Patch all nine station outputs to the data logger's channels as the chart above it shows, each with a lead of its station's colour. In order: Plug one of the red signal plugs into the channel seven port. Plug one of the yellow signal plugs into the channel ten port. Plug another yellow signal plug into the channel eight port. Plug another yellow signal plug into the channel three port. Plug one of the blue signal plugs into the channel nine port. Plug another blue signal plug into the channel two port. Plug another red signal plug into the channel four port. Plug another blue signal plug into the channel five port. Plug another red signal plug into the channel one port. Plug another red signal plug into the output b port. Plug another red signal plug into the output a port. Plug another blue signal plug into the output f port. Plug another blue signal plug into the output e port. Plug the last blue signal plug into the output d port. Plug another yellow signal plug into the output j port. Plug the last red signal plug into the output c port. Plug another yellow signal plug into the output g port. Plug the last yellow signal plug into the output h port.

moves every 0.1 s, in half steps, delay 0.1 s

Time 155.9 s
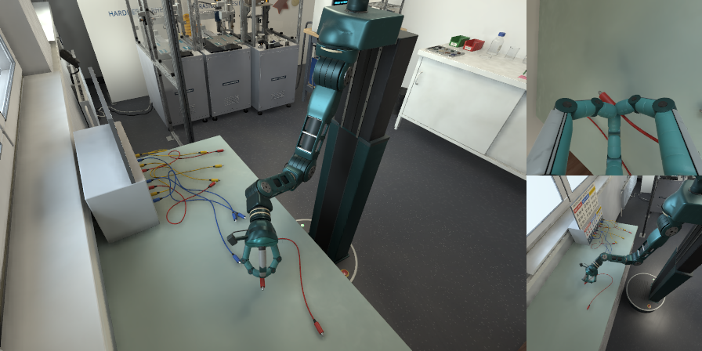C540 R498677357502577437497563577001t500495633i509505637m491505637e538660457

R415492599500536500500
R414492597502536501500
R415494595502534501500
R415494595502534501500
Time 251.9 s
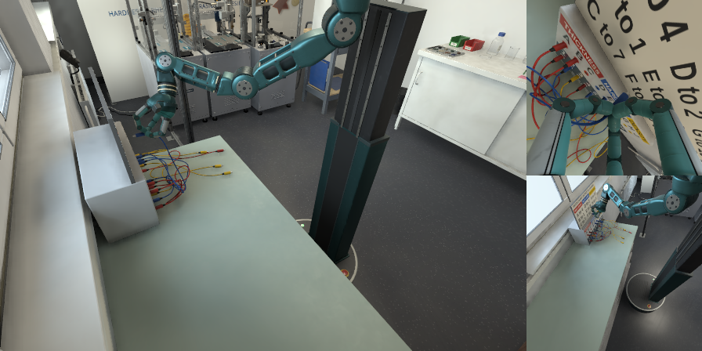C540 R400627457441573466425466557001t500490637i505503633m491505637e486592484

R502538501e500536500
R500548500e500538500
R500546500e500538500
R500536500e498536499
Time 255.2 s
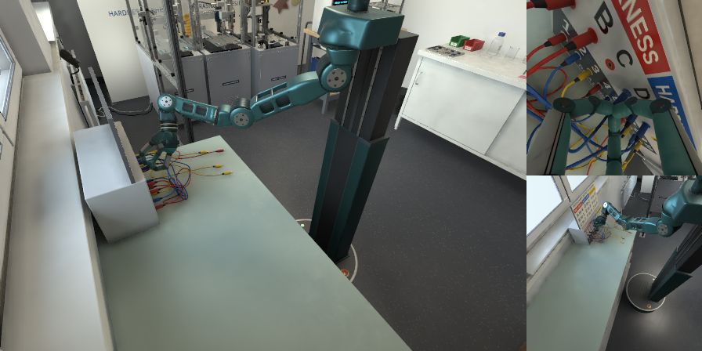C540 R397661455443575467424467557001t500490637i505503633m491505637e481620483

R482500488
R482500488
hold
R490500493
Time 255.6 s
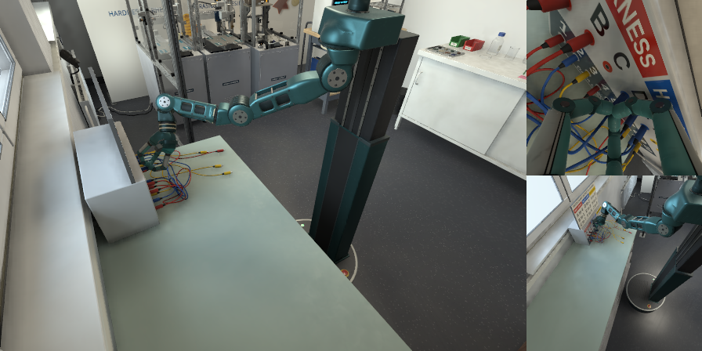C540 R395661454443575467424467557001t500490637i505503633m490505637e480617482

R496498495
R499498497
R501500498
R502500501
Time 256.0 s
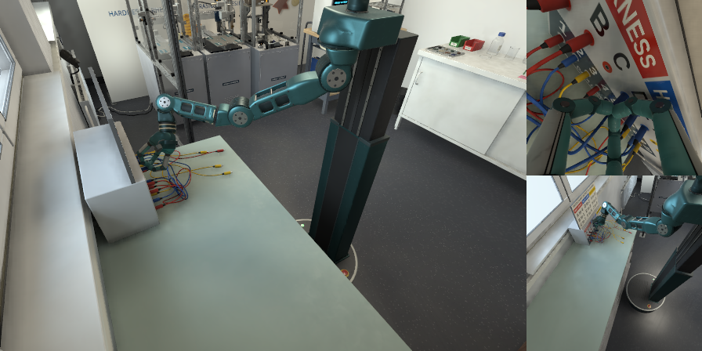C540 R395661454442575467425467556001t500490637i505503633m491505637e481618482

hold
Rt500513491i489494492m516491487
R502498501t500511492i492495494m513492489
hold
Ri491495493
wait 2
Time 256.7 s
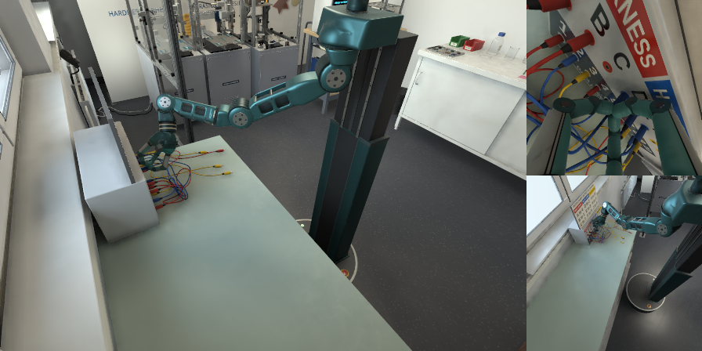C540 R395661455442575467425466556001t500490638i505503634m491505638e481619482

R502500501
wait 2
R505500503t500511492
R507500504t500506494i497498496m508495492
R507500504t500497497i505503500m499500496
Rt500492499i510506502m494504499
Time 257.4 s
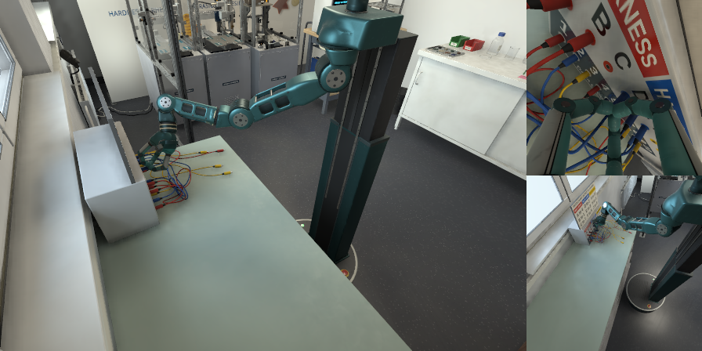C540 R396661455442575467425466556001t500490638i505503634m491505638e482620483

Rt500491501i510506503m493504500
Rt500493501m493504501
Rt500498500
Rm497502500
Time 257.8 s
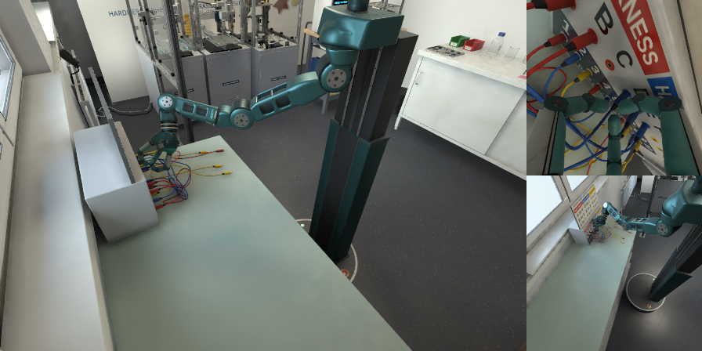C540 R397661455442575467425466556018t500482637i515508636m485508636e482620483

R498500499m498501501
R498500499
R498500499
hold
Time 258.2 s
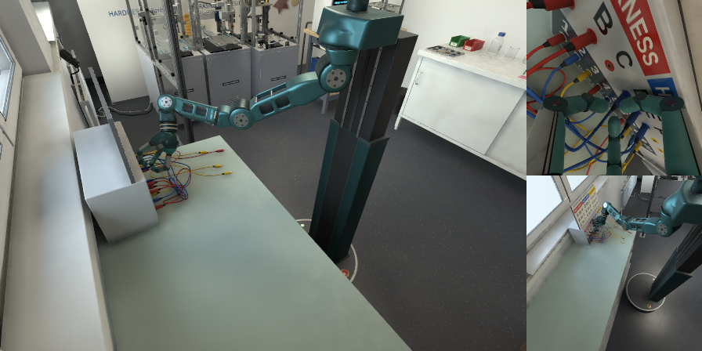C540 R396661455442575467425466556021t500482636i516509636m483510636e482620483

hold
R504496502
R511492506
R517484511m501500500
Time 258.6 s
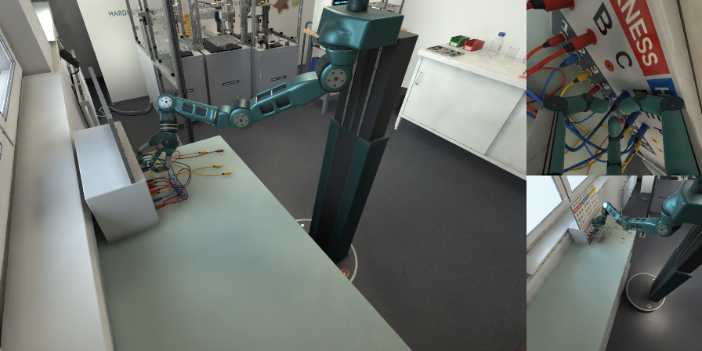C540 R396661455442575467425466557021t500482636i516509636m483510637e482621483

R522476514
R524478511499506502500
R530486507497514505500
R549492497498520508500
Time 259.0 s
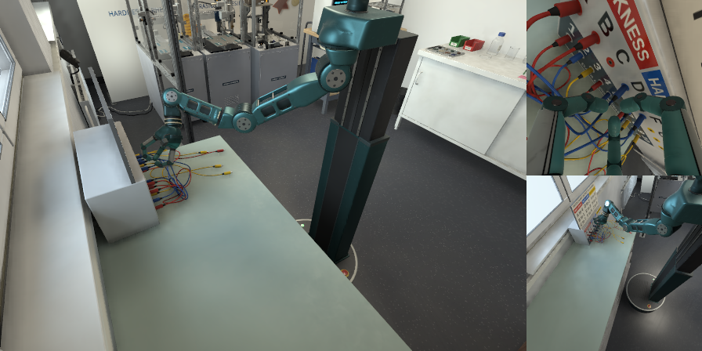C540 R401656457441574468426466558020t500482636i516509636m483510637e485626484

R568496487499524511500
R590500471500528513500
R605504457500532513500m501500500
R611512446500534513500
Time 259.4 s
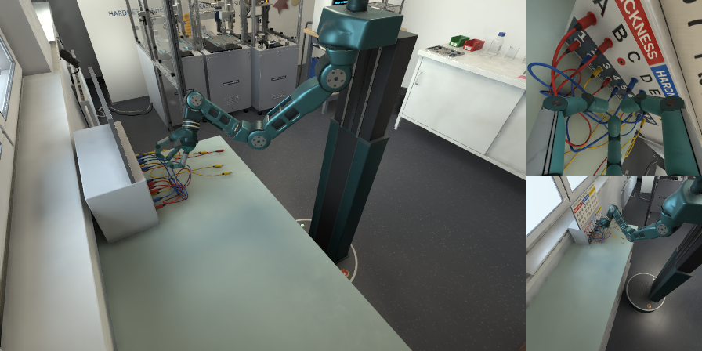C540 R415655455431569479441461570020t500482636i516509636m483510637e500644480

R614518441500536513500
R614522444498536512500
R615522446498536512500
R612522452500532513500
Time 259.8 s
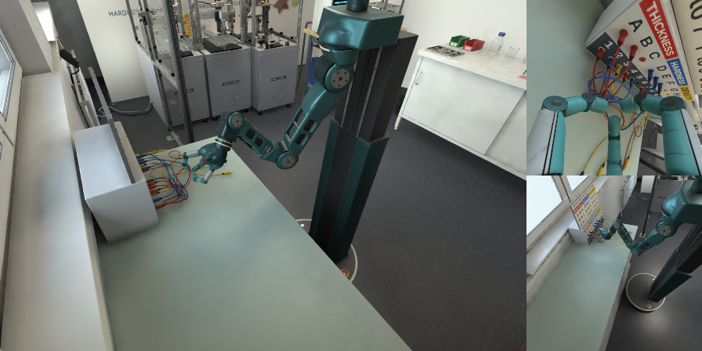C540 R440659443421562499466457584020t500482636i516509636m484509637e526660472

R607522458498528512500
R591520465498524512500
R573516474498520512500
R551510482498512508500
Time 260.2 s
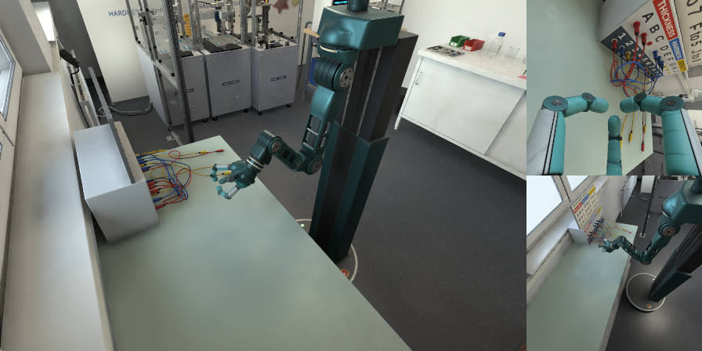C540 R463663434417554517490456589020t500482636i516509636m484509637e548665474

R532508488498506504500
R514504494499504502500
R505502498
hold
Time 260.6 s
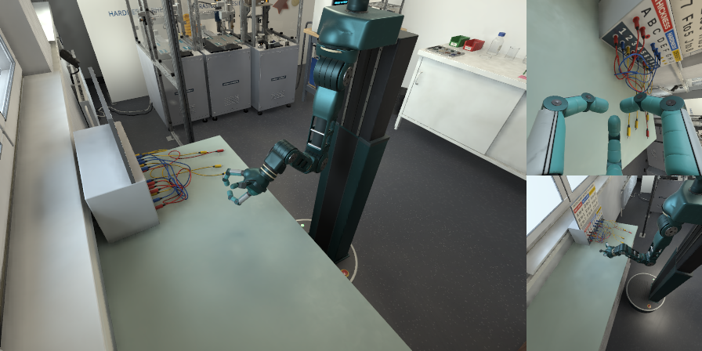C540 R471664432416550522498457590020t500482636i516509636m484509637e553666476

hold
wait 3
B500500504
B500500511
B500500519
